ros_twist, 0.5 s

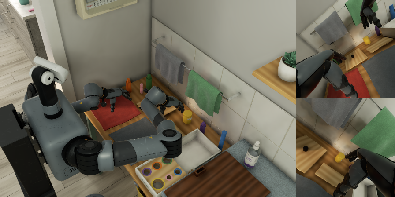R 623 11 175, 0 0 -100, 100 0 0, 96, tips 17 -13 122, 29 106 123, 6 107 125, -18 107 121. L 448 229 151, 24 -4 -97, -97 -7 -24, 96, tips 17 13 122, 29 -106 123, 6 -107 125, -18 -107 121. Base. Camera -88 -843 1354, 40 59 -70, 83 -56 0

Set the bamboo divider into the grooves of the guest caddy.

right_twist: {linear: {x: 0.037, y: -0.095, z: -0.104}, angular: {x: 0.02, y: 0.00, z: 0.00}}
right_gripper: {position: 0.089}
right_thumb: {thumb_x: 0.000, thumb_y: 0.016, thumb_z: 0.003}
right_index: {index_x: -0.001, index_y: -0.013, index_z: 0.003}
right_middle: {middle_x: 0.000, middle_y: -0.010, middle_z: 0.000}
right_ring: {ring_x: 0.001, ring_y: -0.014, ring_z: 0.000}
left_twist: {linear: {x: -0.001, y: -0.001, z: 0.000}, angular: {x: 0.00, y: 0.00, z: 0.00}}
left_gripper: {position: 0.070}
left_thumb: {thumb_x: 0.000, thumb_y: -0.035, thumb_z: 0.003}
left_index: {index_x: -0.003, index_y: 0.036, index_z: 0.003}
left_middle: {middle_x: 0.000, middle_y: 0.033, middle_z: 0.000}
left_ring: {ring_x: 0.003, ring_y: 0.034, ring_z: 0.000}
cmd_vel: {linear: {x: 0.000, y: 0.000}, angular: {z: 0.000}}
